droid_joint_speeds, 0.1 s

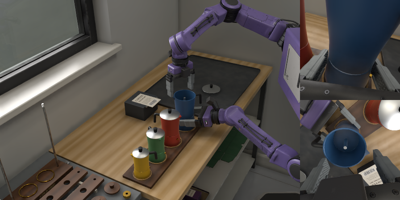R joints 113 30 67 88 -40 -96 -42, 540 -117 188, 0 0 -100, 83 56 0, 94. L joints 7 1 128 99 -59 47 41, 519 -105 59, 91 -34 -23, -35 -94 0, 88. Torso joints 695. Camera 592 1180 940, 5 -85 -52, -100 -3 -5

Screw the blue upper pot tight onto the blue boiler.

[-0.07, 0.05, 0.12, 0.01, -0.02, -0.11, -0.33, 0.00, 0.00, 0.00, 0.00, 0.00, 0.00, 0.00, 0.00, 0.17, -0.001]
